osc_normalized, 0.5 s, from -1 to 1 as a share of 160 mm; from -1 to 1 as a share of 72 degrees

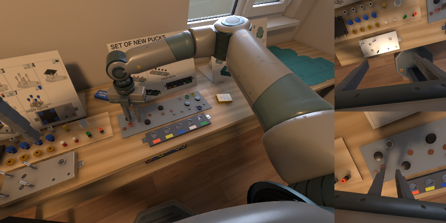R 536 3 813, -1 -1 -100, -34 -94 1, 30. L 389 297 1014, 0 0 -100, 0 -100 0, 128. Camera 129 -21 1309, 62 -19 -76, -29 -96 0

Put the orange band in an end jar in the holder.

[0.012, 0.053, -0.091, 0.000, 0.000, 0.000, 0.53, -0.002, -0.003, 0.000, 0.000, 0.000, 0.000, -1.00]
